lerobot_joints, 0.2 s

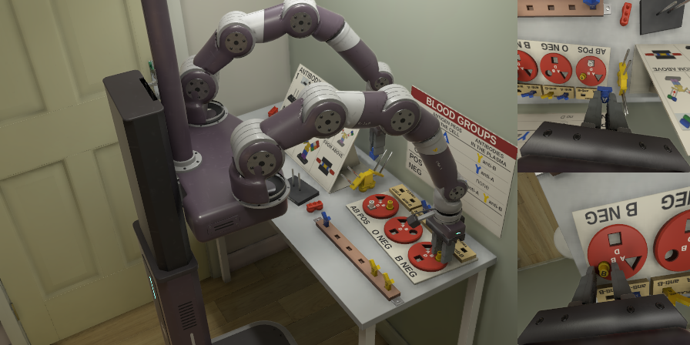R joints 14 63 24 67 0 25 -12, 499 -301 40, 0 0 -100, 3 100 0, 28. L joints -23 44 21 75 -1 40 16, 495 6 192, 0 1 -100, 13 99 1, 13. Torso joints 808. Base. Camera -316 -1201 1164, 28 76 -58, 91 -40 -8
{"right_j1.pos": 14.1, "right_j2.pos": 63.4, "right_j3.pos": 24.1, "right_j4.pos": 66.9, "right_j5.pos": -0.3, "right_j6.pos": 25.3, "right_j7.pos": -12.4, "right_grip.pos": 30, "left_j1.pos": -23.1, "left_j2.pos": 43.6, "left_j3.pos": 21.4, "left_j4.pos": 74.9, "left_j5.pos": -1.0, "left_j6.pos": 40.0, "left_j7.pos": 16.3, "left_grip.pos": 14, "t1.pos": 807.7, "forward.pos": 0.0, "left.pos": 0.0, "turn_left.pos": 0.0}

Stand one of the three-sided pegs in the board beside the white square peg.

{"right_j1.pos": 14.1, "right_j2.pos": 63.4, "right_j3.pos": 24.1, "right_j4.pos": 66.9, "right_j5.pos": -0.3, "right_j6.pos": 25.4, "right_j7.pos": -12.5, "right_grip.pos": 30, "left_j1.pos": -24.1, "left_j2.pos": 52.9, "left_j3.pos": 20.8, "left_j4.pos": 67.7, "left_j5.pos": -0.4, "left_j6.pos": 38.0, "left_j7.pos": 16.3, "left_grip.pos": 9, "t1.pos": 807.7, "forward.pos": -0.1, "left.pos": 0.2, "turn_left.pos": 0.0}
